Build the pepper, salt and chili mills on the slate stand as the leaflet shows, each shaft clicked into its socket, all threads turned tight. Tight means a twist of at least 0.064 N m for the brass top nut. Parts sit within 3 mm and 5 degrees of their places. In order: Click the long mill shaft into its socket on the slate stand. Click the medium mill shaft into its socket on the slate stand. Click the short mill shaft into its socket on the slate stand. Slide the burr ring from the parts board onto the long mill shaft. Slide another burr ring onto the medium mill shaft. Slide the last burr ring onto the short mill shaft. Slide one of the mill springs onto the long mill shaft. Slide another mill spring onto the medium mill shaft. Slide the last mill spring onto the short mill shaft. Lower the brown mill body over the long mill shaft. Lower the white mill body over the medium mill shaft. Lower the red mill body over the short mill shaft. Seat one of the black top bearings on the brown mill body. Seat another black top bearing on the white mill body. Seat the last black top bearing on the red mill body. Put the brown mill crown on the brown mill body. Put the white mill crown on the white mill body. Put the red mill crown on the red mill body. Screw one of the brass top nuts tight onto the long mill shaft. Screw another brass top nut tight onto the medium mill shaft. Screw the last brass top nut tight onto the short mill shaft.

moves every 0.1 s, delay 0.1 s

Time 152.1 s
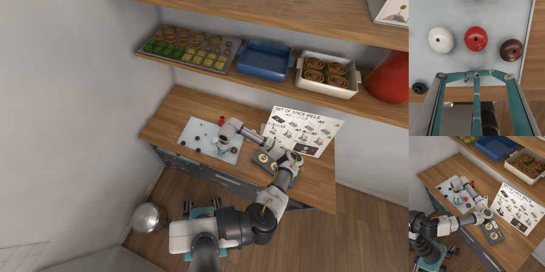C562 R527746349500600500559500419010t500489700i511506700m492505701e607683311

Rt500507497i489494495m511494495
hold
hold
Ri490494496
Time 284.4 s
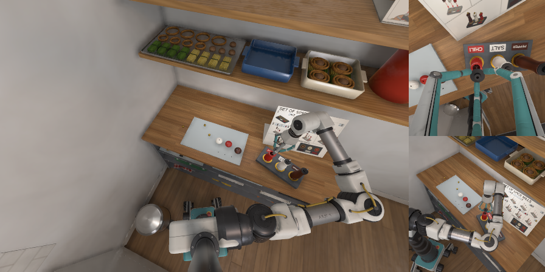C562 R607706338500600500527500404032t500479699i520513699m481511699e639652257

R498504499
R497508499499500499500
R497512499m516494495
R497514500
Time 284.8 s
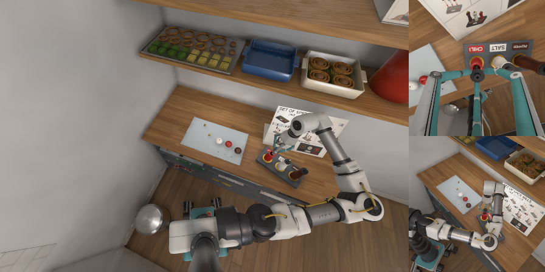C561 R606708338500600500527500404032t500479699i520513699m481511699e639652257

R498519500
R499523499
R499523498
R499521498
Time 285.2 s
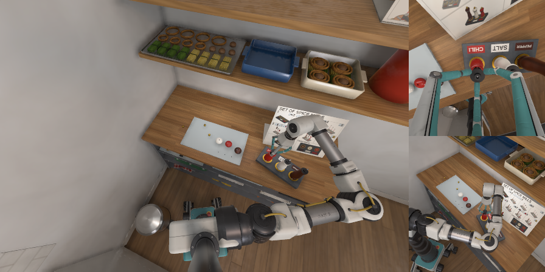C562 R606715338501600499527499404032t500479699i520513699m481511699e640653257

R498516499
R499512499t500507499i484492495
R499507499
hold
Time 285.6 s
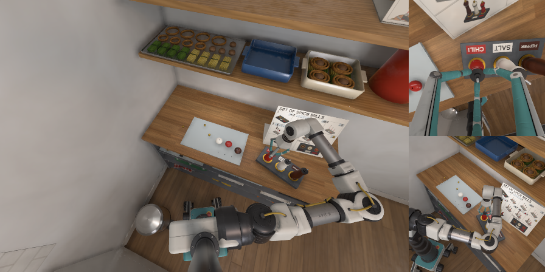C562 R606721338501600499527499404032t500479699i520512699m481511699e640653256

hold
hold
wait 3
R499500499500501500500t500504499i492497498m508497498
Rt500499500i500500501m500500501
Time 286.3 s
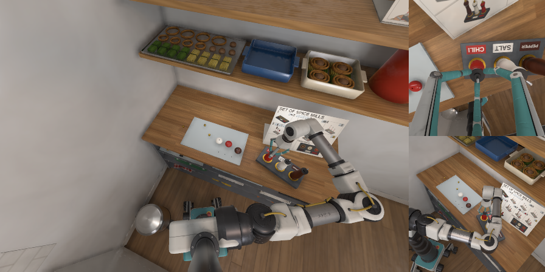C561 R606721338501600500527499404032t500479699i520512699m481512699e640653257

Ri501500500m499500500
R499498499500499500500t500498500i501501500m499500500
R499489499t500498500i501501499m498501499
R499476499t500497500i502501500
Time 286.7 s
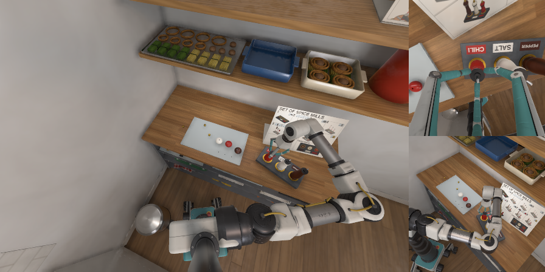C561 R606721338501600499527499404036t500477699i523513700m480513700e640653256

R496462500500501500500t500491500i507504500m493504500
R492456501t500487500i511506500m489506500
R483460505500503500500i508504500
R475469508500503500500
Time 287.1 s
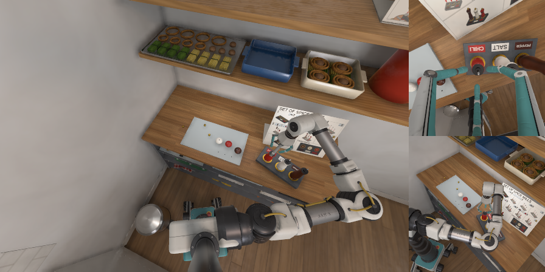C561 R605710339500600500526500403058t500465699i531518699m471518699e639653258

R466484511500504500500
R460498513500505500500m499500500
R454515514500505500500
R451527514500505500500e491509530
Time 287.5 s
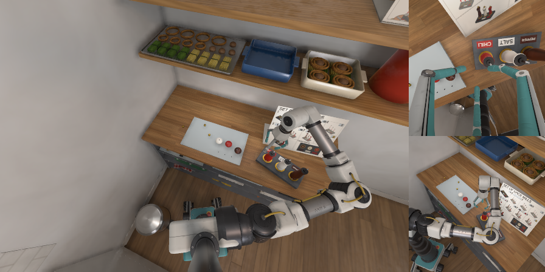C562 R596705342500600500522500402062t500463699i533519699m468519699e637655268

R450536514500505500500
R451539514501505500500
R452541513501505500500
R453542512501505501500
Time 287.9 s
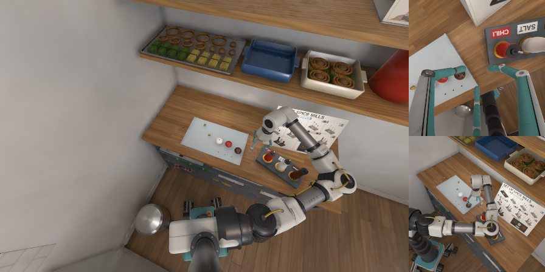C562 R580716347501600499516499401062t500463699i533519699m467519699e633659280

R455540512
R458537512501503501500
R466530509500502500500
R474521506
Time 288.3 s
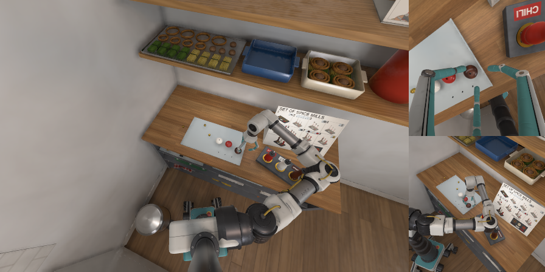C562 R563731352500600500511500401062t500463699i533519699m467519699e628665290

R485511503501501500500
hold
hold
hold
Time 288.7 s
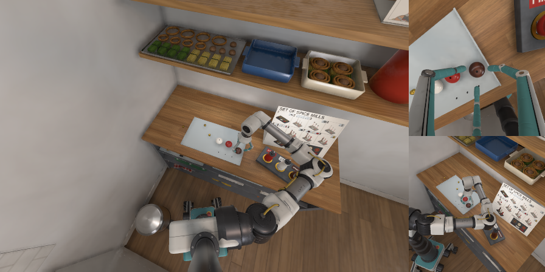C562 R558736354500600500510500400062t500463699i533519699m467519699e624668295

R499499499500500500500
R499499499
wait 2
R499510499
R499522499
R499529499
